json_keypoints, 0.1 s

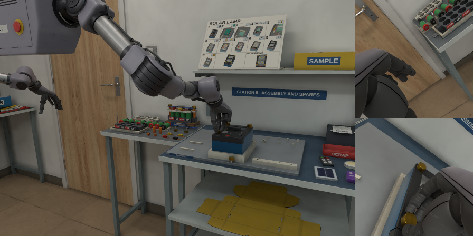R 420 -533 128, -1 1 -100, 99 -12 -1, 14, tips 14 33 124, 22 63 125, 5 60 125, -12 42 56, -28 40 51. L 274 359 178, 0 0 -100, -100 0 0, 96, tips 15 12 123, 26 -105 124, 5 -106 125, -16 -106 122, -40 -102 103. Base. Camera -634 -919 451, 85 47 -23, 48 -88 -3
{"right": {"points": [421.0, -533.8, 248.3, 403.5, -531.0, 128.4, 436.8, -535.0, 128.2], "thumb": [14.2, 33.0, 124.0], "index": [21.9, 62.9, 125.4], "middle": [5.0, 60.1, 125.2], "ring": [-11.7, 42.5, 55.9], "little": [-27.7, 39.8, 51.1]}, "left": {"points": [274.3, 359.5, 298.1, 216.2, 359.4, 178.1, 332.2, 359.5, 178.0], "thumb": [15.0, 12.0, 123.1], "index": [25.9, -105.4, 124.4], "middle": [5.0, -106.2, 125.3], "ring": [-16.1, -106.4, 121.7], "little": [-39.7, -102.0, 103.2]}, "base": [0.0, 0.0, 0.000]}

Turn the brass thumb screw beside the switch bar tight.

{"right": {"points": [421.9, -531.3, 248.3, 413.7, -525.6, 128.3, 430.6, -536.6, 128.3], "thumb": [16.9, 48.4, 119.3], "index": [20.9, 53.9, 122.5], "middle": [5.0, 52.7, 122.3], "ring": [-11.6, 43.4, 55.6], "little": [-27.3, 39.4, 51.4]}, "left": {"points": [274.6, 359.8, 298.2, 216.5, 359.7, 178.2, 332.5, 359.8, 178.2], "thumb": [15.0, 11.9, 123.1]}}
